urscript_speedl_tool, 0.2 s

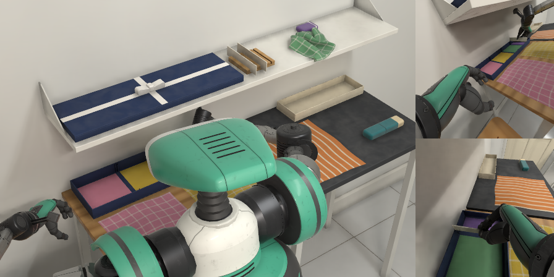R 12 1270 1693, -30 84 46, 91 10 41, 0, tips 15 37 125, 24 50 125, 6 54 125, -10 42 59, -21 40 54. L -384 1214 1219, 39 88 26, 4 27 -96, 50, tips 15 -14 124, 24 -79 125, 6 -79 125, -10 -40 66, -22 -39 59. Base. Camera 2119, 0 60 80, 100 0 0

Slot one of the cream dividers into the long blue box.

speedl(in_tool([-0.009, 0.002, 0.002, 0.00, 0.00, 0.00]), a=5) # right
rq_move(254) # right
set_thumb([0.000, 0.000, 0.000]) # right
set_index([0.000, 0.000, 0.000]) # right
set_middle([0.000, 0.000, 0.000]) # right
set_ring([0.000, 0.000, 0.000]) # right
set_little([0.000, 0.000, 0.000]) # right
speedl(in_tool([0.000, 0.000, 0.000, 0.00, 0.00, 0.00]), a=5) # left
rq_move(122) # left
set_thumb([0.000, 0.000, 0.000]) # left
set_index([0.000, 0.000, 0.000]) # left
set_middle([0.000, 0.000, 0.000]) # left
set_ring([0.000, 0.000, 0.000]) # left
set_little([0.000, 0.000, 0.000]) # left
set_base([0.000, 0.000, 0.00])
